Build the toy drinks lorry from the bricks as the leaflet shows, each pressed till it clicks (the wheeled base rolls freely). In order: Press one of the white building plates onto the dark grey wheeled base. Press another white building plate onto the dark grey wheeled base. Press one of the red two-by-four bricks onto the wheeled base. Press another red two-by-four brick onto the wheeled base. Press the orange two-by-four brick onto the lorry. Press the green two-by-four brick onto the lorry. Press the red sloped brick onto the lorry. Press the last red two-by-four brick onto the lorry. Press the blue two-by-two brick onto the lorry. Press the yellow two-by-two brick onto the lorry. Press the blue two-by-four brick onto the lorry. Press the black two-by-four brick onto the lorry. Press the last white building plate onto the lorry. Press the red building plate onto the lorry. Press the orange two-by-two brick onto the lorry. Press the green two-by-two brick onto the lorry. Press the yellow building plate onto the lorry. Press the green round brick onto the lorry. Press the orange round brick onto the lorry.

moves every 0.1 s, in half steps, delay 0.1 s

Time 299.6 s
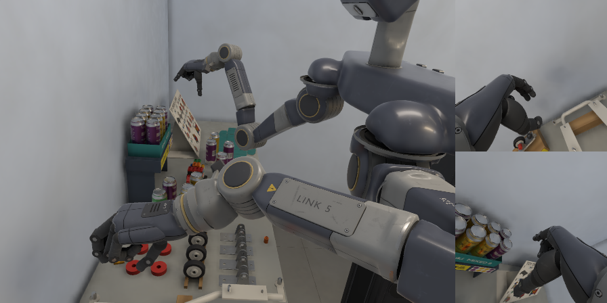C524 R462571560470589535415458531071t515488623i515604624m506544574r490540566l479540559e529602511 L465592347463593500593537500042t515481624i524425626m507425626r490460566l479461560e561545287

R472462396501488516500e535502527
R476476396501486514500e535500527
R482492395501484510500e534498525
R486504395501482506500e534496525
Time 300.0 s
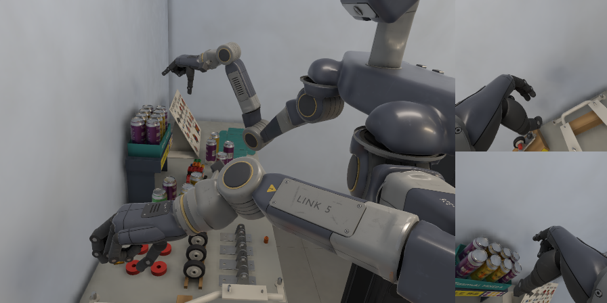C524 R456565536458585533416450522071t515488623i515604624m506544574r490540566l479540559e536602516 L465592347463593500593537500042t515481624i524425626m507425626r490460566l479461560e561544287

R492518394498480502500e534496523
R500530396494480501500e534496521
R507538399492480497500e534496519
R513544402489482495500e530494517
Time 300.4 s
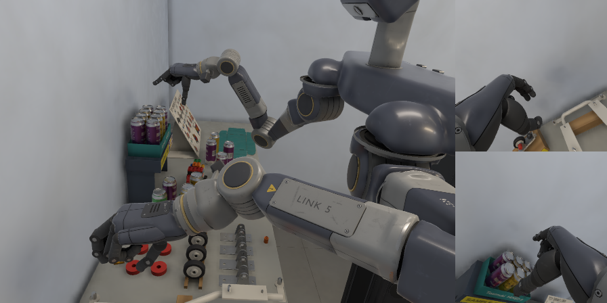C524 R455571513453585523414450511071t515488623i515604624m506544574r490540566l479540559e544601521 L465592347463593500593537500042t515481624i524425626m507425626r490460566l479461560e561544287

R520548410489482493500e530496515
R524550417489482491500e527496514
R525546427489484491500e523494512
R526542435489488491500e519496510
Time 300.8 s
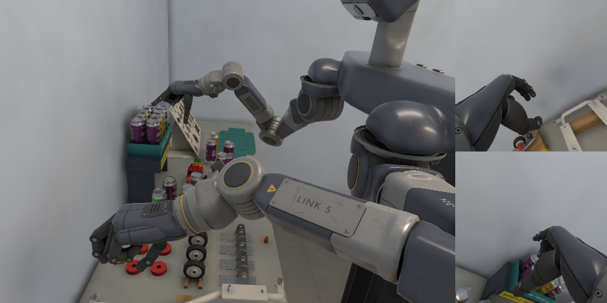C524 R459582494456589511410456504071t515488623i515604624m506544574r490540566l479540559e550600524 L465592347463593500593537500042t515481624i524425626m507425626r490460566l479461560e561545287

R527538445489490491500e517496508
R526532455489492491500e515496507
R521524466491494493500e511496505
R516516478495494494500e506498503
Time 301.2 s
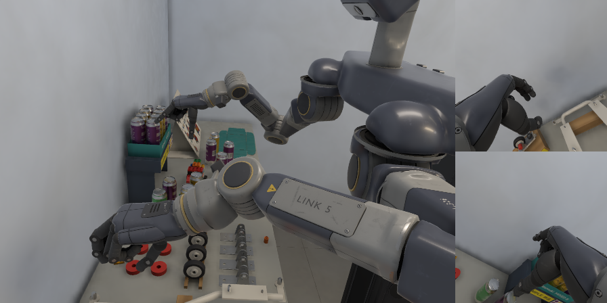C524 R464590483462592502408462501071t515488623i515604624m506544574r490540566l479540559e554600525 L465592347463593500593537500042t515481624i524425626m507425626r490460566l479461560e560544287

R511508489e502500502
Re500498502
hold
hold
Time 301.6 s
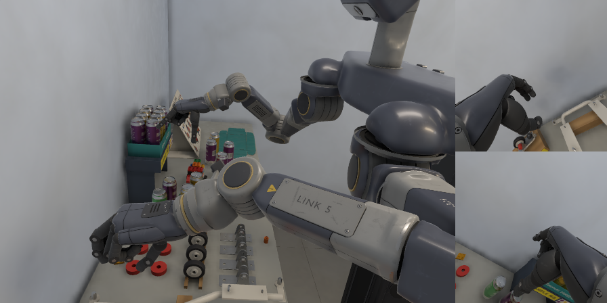C524 R465591481463593500407463500071t515488623i515604624m506544574r490540566l479540559e554599526 L465592347463593500593537500042t515481624i524425626m507425626r490460566l479461560e560544287

hold
R502498500
R502494500t500504501i499496501
R502468500t500512501i499488501
R500440498t500513501i500488501
R485422487499494492500t500512499i500491499
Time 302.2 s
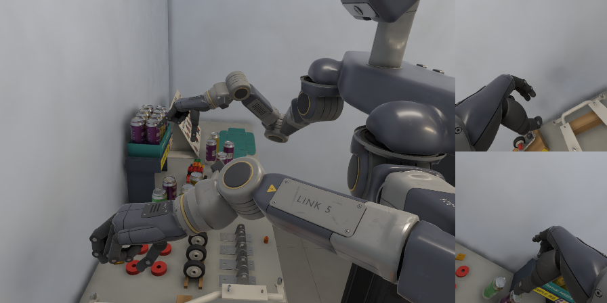C524 R465586481463593501407463500059t515495624i515595626m506544574r490540566l479540559e550594528 L465592347463593500593537500042t515481624i524425626m507425626r490460566l479461560e560545287

R467420469500488484500t500510494i500491491e405398515
R444452443500486482500t500512486i500489484e399410491
R429494424500486482500t501511484i501489483
R424532421500488484500t501510487i502491489
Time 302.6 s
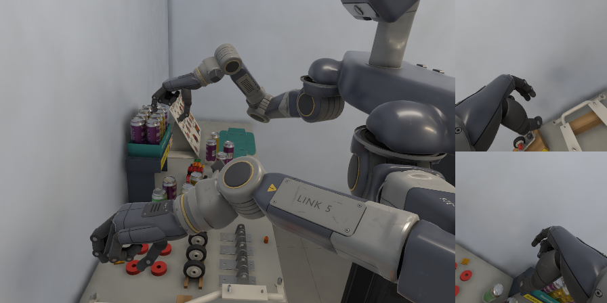C524 R456574472474596498404474492036t515511616i515581614m506544574r490540566l479540559e528577526 L465592347463593500593537500042t515481624i524425626m507425626r490460566l479461560e560545287

R431554426501488488500t502513494i502490497
R440572437501490490500i502489500
R447586445501492492500t501510499i500495500e466522459
R453598452501494492500t500504500i500498500e476528462
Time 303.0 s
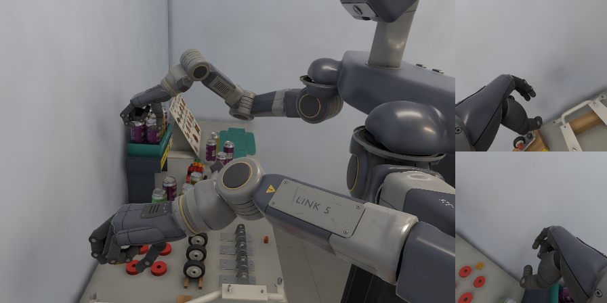C524 R441587456485599497403484484017t517524607i517569608m506544574r490540566l479540559e517578516 L465592346463593500593537500042t515481624i524425626m507425626r490460566l479461560e561544287

R460604460501494494500t499500499i500496498m500500499r500500499e482536461
R467608465501494494500t499495500i500497500m500500501r501500500e491542465
R471612471501494494500t500501500m500500501e495542466
R478616476502494496500t501503499i501497499m501500500e499542470
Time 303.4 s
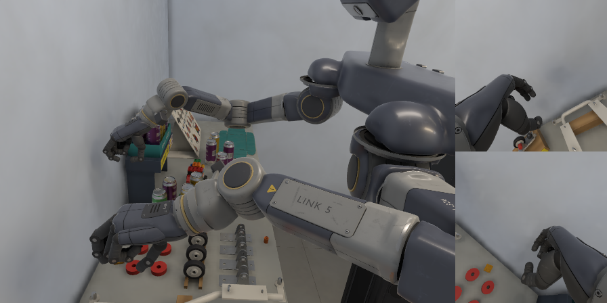C524 R432609447491600497403491479015t516524606i517566607m506544574r490540566l479540559e514586508 L465592346463593500593537500042t515481624i524425626m507425626r490460566l479461560e561544287

R482618480502496496500t501511496i502490495m500500497r500500497l500500498e503542470
R484616483502496496500t500501500i500499500m500499500r499500500l500499500e503540470
R489616487502496496500t500499501i499503502m500500501e505538469
R491618489502496498500m500500502e507538469
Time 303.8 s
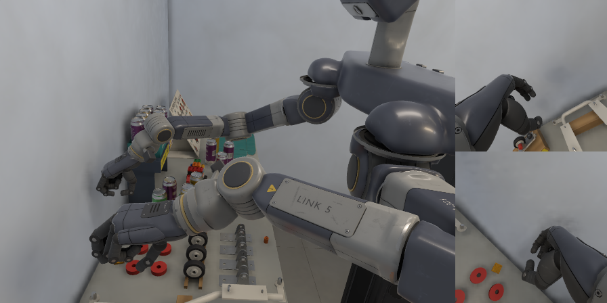C524 R427635443496600499403496475006t517531605i518561606m506543573r490540565l479539559e514594501 L465592346463593500593537500042t515481624i524425626m507425626r490460566l479461560e561545287

R493618491500496498500r500500501l500500501e505534467
R498618496500496496500i500501500e505530465
R500614498502496496500e502526462
R500594500e499522466
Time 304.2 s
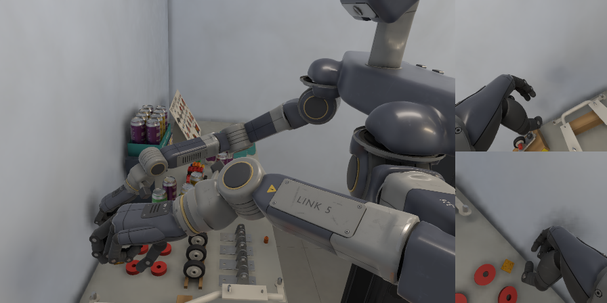C524 R426661441500600499404499472011t517528606i517566608m506543574r490540566l478539560e515601494 L465592346463593500593537500042t515481624i524425626m507425626r490460566l479461560e561544287

R502568500e500516474
R502536502
hold
hold
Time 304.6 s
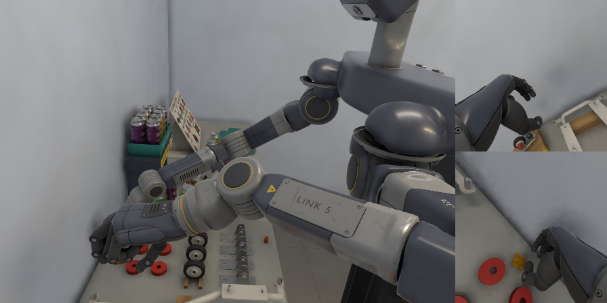C524 R426674441500600500404500472011t517528606i518566608m506543574r490540566l478539560e515603490 L465592346463593500593537500042t515481624i524425626m507425626r490460566l479461560e561544287

hold
hold
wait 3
R504496502
hold
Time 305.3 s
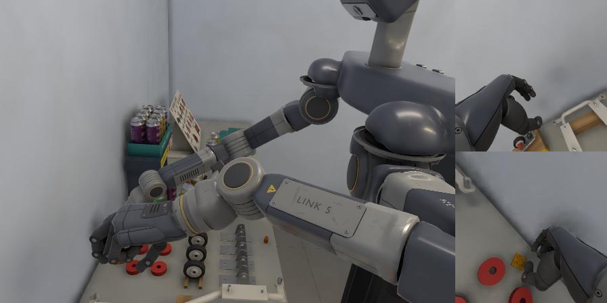C524 R426673441500600500404500472011t517528606i518566608m506543574r490540566l478539560e515603491 L465592346463593500593537500042t515481624i524425626m507425626r490460566l479461560e561544287

hold
R502500500
R502514500
R504538500
R504550502
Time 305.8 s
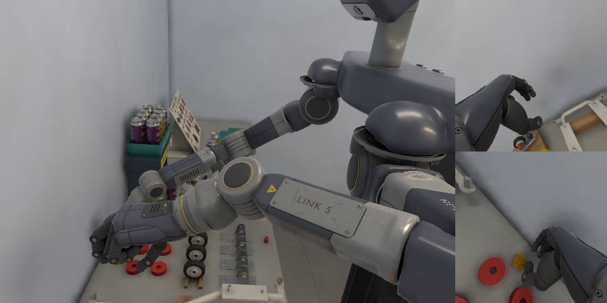C524 R426676441500600500404500472011t517528606i518566608m506543574r490540566l478539560e515604489 L465592346463593500593537500042t515481624i524425626m507425626r490460566l479461560e561544287

R502544502
R502530502
R504516502
R502506502
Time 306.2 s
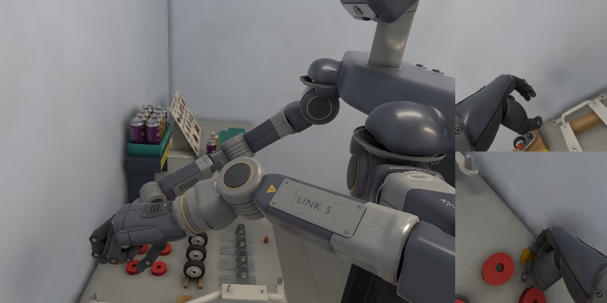C524 R426685441500600500404500472011t517528606i518566608m506543574r490540566l478539560e515606485 L465592346463593500593537500042t515481624i524425626m507425626r490460566l479461560e561544287

hold
hold
hold
Rt500504500i500497501
Rt500505500i500496501
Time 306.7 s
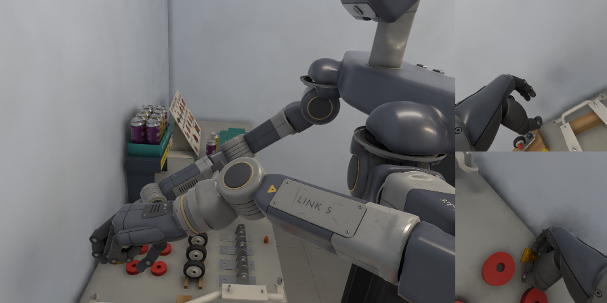C524 R426685441499600499404499472011t517528606i518565607m506543574r490540566l478539560e515606485 L465592346463593500593537500042t515481624i524425626m507425626r490460566l479461560e561544287

Ri500496501
R504502502t500499500i500495501
Rt500500499i500499499
Rt501503498i501497498m500500498r500500498l501501498
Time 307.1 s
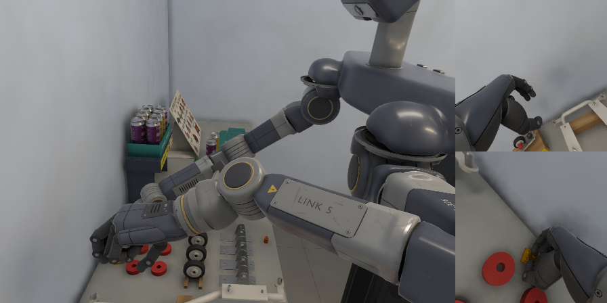C524 R426685440499600499404499472008t517529607i518561608m506543574r490540566l478539560e515606485 L465592346463593500593537500042t515481624i524425626m507425626r490460566l479461560e561545287

Rt501506498i501497498m500500497r500500497
Rm500500497l501500497
Rm500500497r500500497l501500497
Ri500495498m500500497r500500497
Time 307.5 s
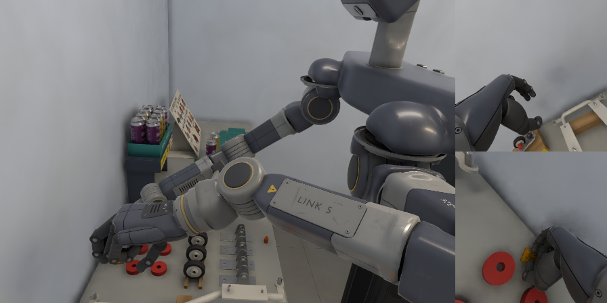C524 R426685441500600499404499472007t517530606i518562607m506543571r490540563l479539557e515606485 L465592346463593500593537500042t515481624i524425626m507425626r490460566l479461560e561544287

Rm500500497l500500498
Rm500500497r500500497l500500498
R502498502
R502488502m500500497r500501497l500501498
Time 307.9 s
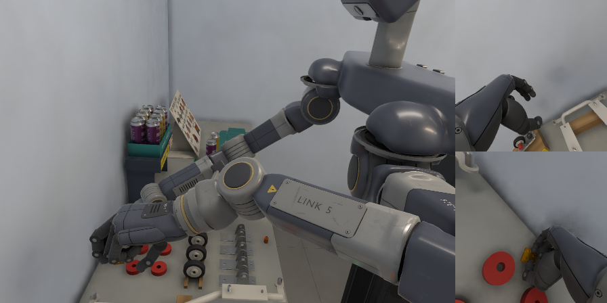C524 R426685441500600500404500472007t517530607i518562607m506544567r490540560l479540554e515606485 L465592346463593500593537500042t515481624i524425626m507425626r490460566l479461560e561545287

R502466502
R505442506i501495498m500500497r500501498l500501498
R512414517500504500500e506482548
R517394529500508500500e509478557
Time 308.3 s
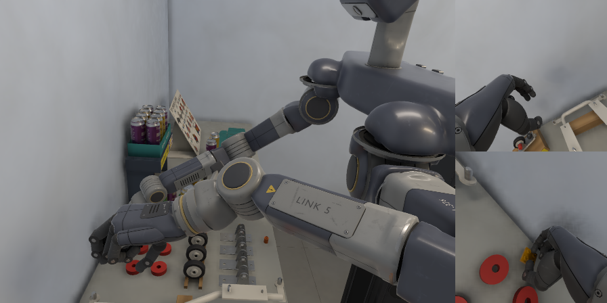C524 R427673442499600500404499473007t517530607i518562608m506544564r490541558l478541552e516604492 L465592346463593500593537500042t515481624i524425626m507425626r490460566l479461560e561544287

R525392548500514498500m500501499r500501499l500501499e520484560
R532402563500518498500e530490559
R538416579500524500500e540494559
R542428588500528500500m500501499r499501499e545498554
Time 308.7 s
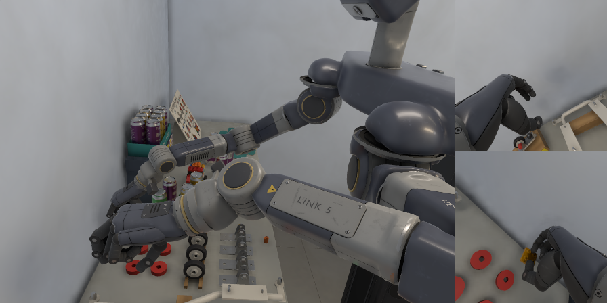C524 R433651455499600500401499486008t517530607i518562608m506544563r490542557l478542551e523602505 L465592346463593500593537500042t515481624i524425626m507425626r490460566l479461560e561544287

R547440596500528498500e551502549
R550450602500530498500e556504545
R552460606500532498500e560504539
R552470608500532498500e561506532
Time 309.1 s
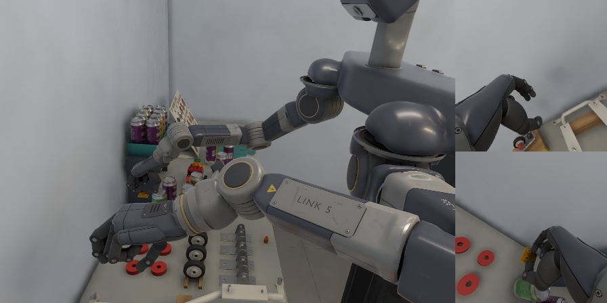C524 R443640477499600500400499509008t517530607i518562608m506545562r490542556l478542551e536603515 L465592346463593500593537500042t515481624i524425626m507425626r490460566l479461560e561544287

R552478608500534498500e563508528
R552482606500532500500e560508522
R542488588500526500500e552506515
R532496565500520498500e535504509
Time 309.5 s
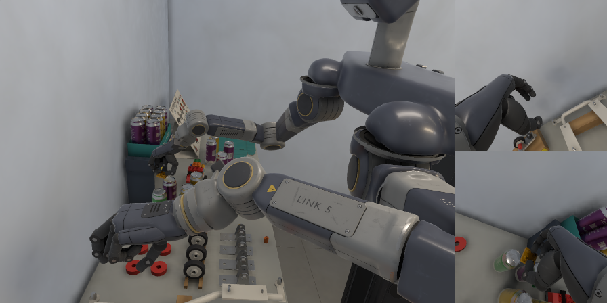C524 R454636499499600499405499531008t517530607i518562608m506545562r490542556l478542551e550605520 L465592347463593500593537500042t515481624i524425626m507425626r490460566l479461560e561544287

R519498534500512498500
R507498511
hold
hold
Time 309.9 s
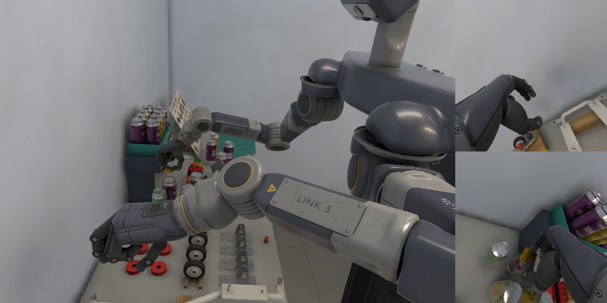C524 R456636503500600499407500537008t517530607i518562608m506545562r490542556l478542551e552605521 L465592347463593500593537500042t515481624i524425626m507425626r490460566l479461560e561544287

hold
hold
B498499501
R502500500 B492494505
B483488510
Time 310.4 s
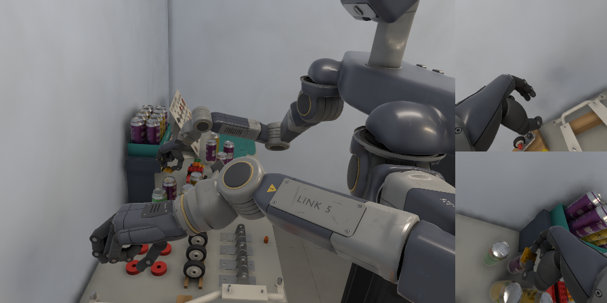C524 R456636503500600499407500536008t517530607i518562608m506545562r490542556l478542551e553605522 L465592346463593500593537500042t515481624i524425626m507425626r490460566l479461560e563544288

B474481516
B466476520
B460471524
B455467527
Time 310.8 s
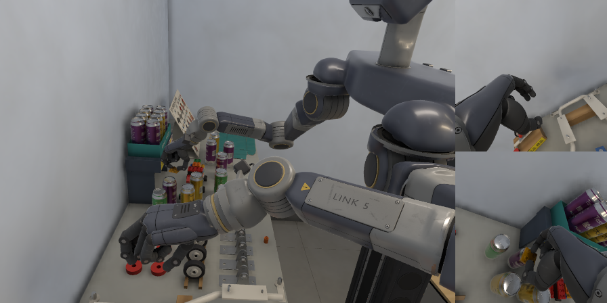C524 R464636505500600499405500531008t517530607i518562608m506545562r490542556l478542551e561605530 L482592349463593498593537505042t515481624i524425626m507425626r490460566l479461560e585544297

B451464530
B448462532
B447461532
B448461532
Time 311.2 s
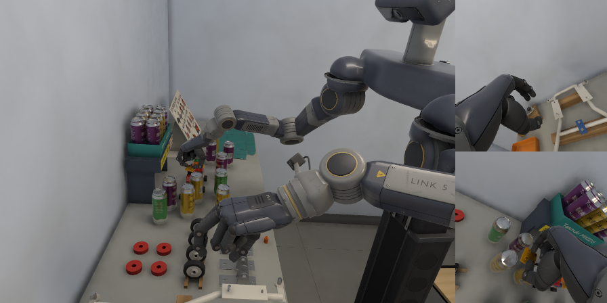C524 R478636509500600499403500522008t517530607i518562608m506545562r490542556l478542551e572605543 L510592356463593494592537513042t515481624i524425626m507425626r490460566l479461560e618544314

B450463531
B453465529
B458469525
B464474522
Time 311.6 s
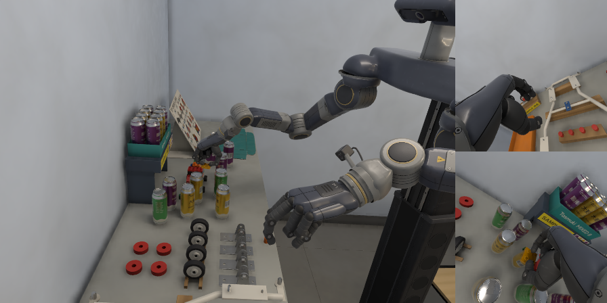C524 R491636516500600499401500513008t517530607i518562608m506545562r490542556l478542551e581605557 L537592366464593491590537522042t515481624i524425626m507425626r490460566l479461560e647545333

B471479518
B479485513
B488491507
B496496503
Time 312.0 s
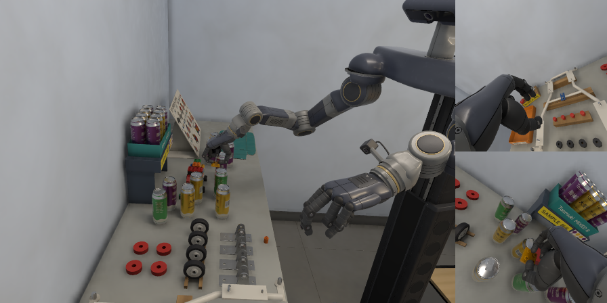C524 R498636520500600499400500508008t517530607i518562608m506545562r490542556l478542551e585605564 L551592372464593489589538526042t515481624i524425626m507425626r490460566l479461560e660545342

B498492506
B496481515
B493467524
B492456531
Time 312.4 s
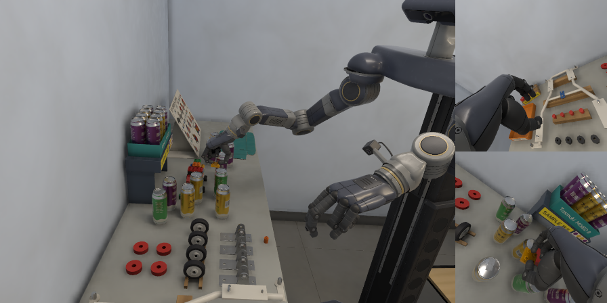C524 R495636518500600500400500505008t517530607i518562608m506545562r490542556l478542551e580605569 L553593372465593489588537529042t515481624i524425626m507425626r490460566l479461560e665544351

B490448537
B489443541
B489441543
B490442542
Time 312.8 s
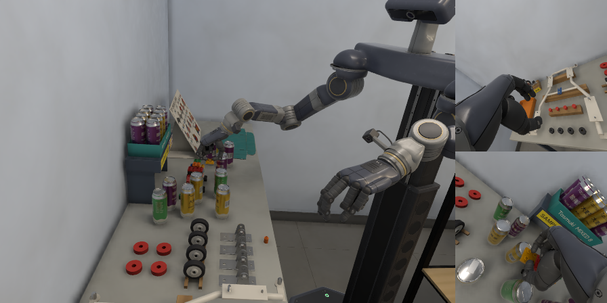C524 R488636526500600499400500494008t517530607i518562608m506545562r490542556l478542551e566605584 L563592389466593484584537539042t515481624i524425626m507425626r490460566l479461560e676544378

B491447540
B492453535
B493462528
B494472520
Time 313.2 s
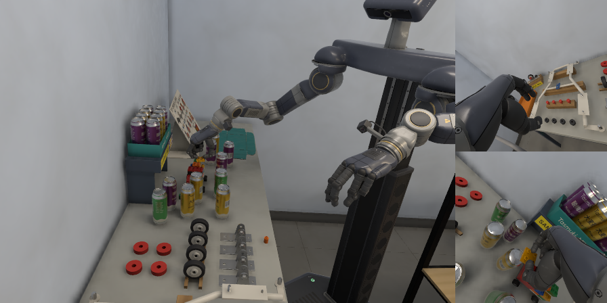C524 R479636529500600499402500482008t517530607i518562608m506545562r490542556l478542551e551605596 L570592401469593480579537549042t515481624i524425626m507425626r490460566l479461560e683545403

B497485511
hold
hold
hold
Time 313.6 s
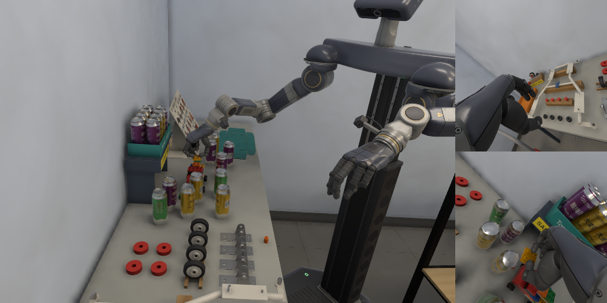C524 R477636530500600499402500479008t517530607i518562608m506545562r490542556l478542551e548605598 L571592405469593479578537551042t515481624i524425626m507425626r490460566l479461560e684545407

hold
hold
hold
hold
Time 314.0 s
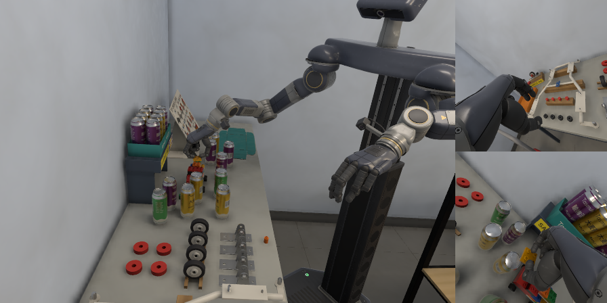C524 R478636530500600499402500479008t517530607i518562608m506545562r490542556l478542551e549605598 L572592404469593479578537551042t515481624i524425626m507425626r490460566l479461560e684544407

hold
hold
hold
R500504526500508500500
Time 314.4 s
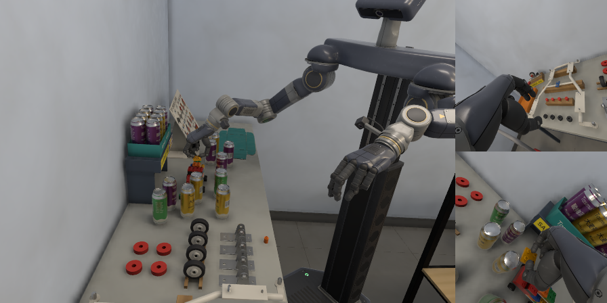C524 R478636530500600499402500479008t517530607i518562608m506545562r490542556l478542551e548605598 L571592404469593479578537551042t515481624i524425626m507425626r490460566l479461560e684544407

R499512556500516500500
R500524582500518502500
R499532597500518502500e555518529
R499546597500518500500e557516525
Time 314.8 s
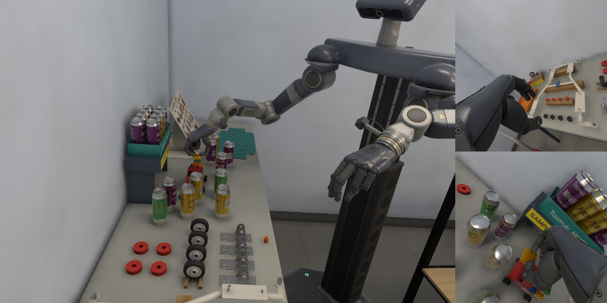C524 R477640543499600499400499490008t517530607i518562608m506545562r490542556l478542551e558609603 L571592404469593479578537551042t515481624i524425626m507425626r490460566l479461560e684545407

R498556585500516500500
R499558554500512500500
R500554524502508500500
R501532508
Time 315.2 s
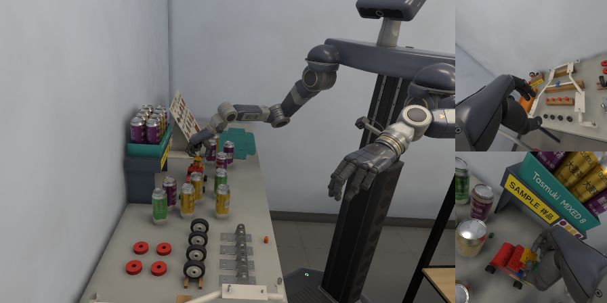C524 R477652558500600499400500501008t517530607i518562608m506545562r490542556l478542551e567613603 L571592404469593479578537551042t515481624i524425626m507425626r490460566l479461560e684544407

R502510502500502502500
hold
hold
R493506491
